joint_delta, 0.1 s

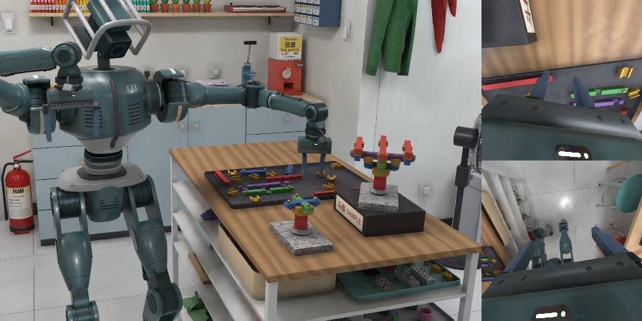R joints 128 45 -100 110 -59 98 -115, 378 -175 1143, 0 0 -100, 0 -100 0, 110. L joints 117 100 -118 84 87 -88 -42, 310 627 915, 0 -1 -100, -48 -88 1, 45. Torso joints 384. Base. Camera 1958 -463 1551, -86 42 -29, 44 90 2

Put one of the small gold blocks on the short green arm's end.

L488523506454492512522500 B500500500
